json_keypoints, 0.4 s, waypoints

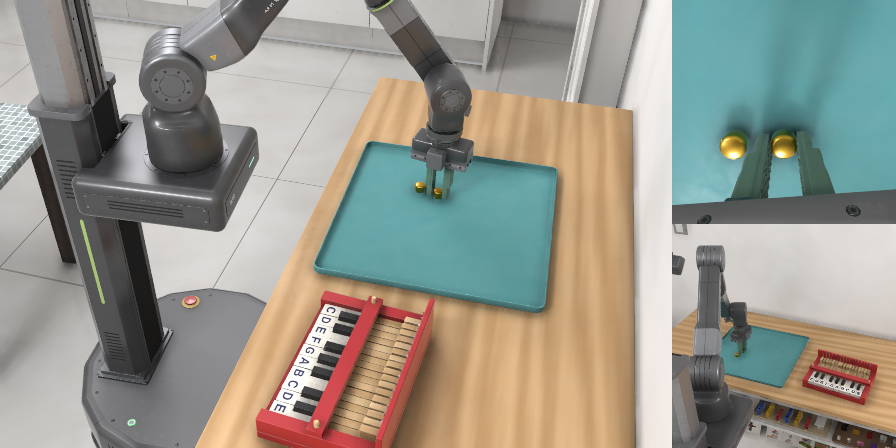R 552 84 22, 0 0 -100, 97 -26 0, 21. Base. Camera 610 -1197 965, -16 76 -63, 98 20 -1
{"arm": {"points": [552.1, 84.4, 141.9, 532.2, 89.6, 21.9, 571.4, 79.0, 21.9]}, "base": [0.0, 0.0, 0.000]}

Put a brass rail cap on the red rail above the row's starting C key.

{"arm": {"points": [552.2, 84.7, 159.1, 542.1, 87.1, 39.2, 561.5, 82.1, 39.1]}, "base": [-0.3, -0.5, 0.000]}
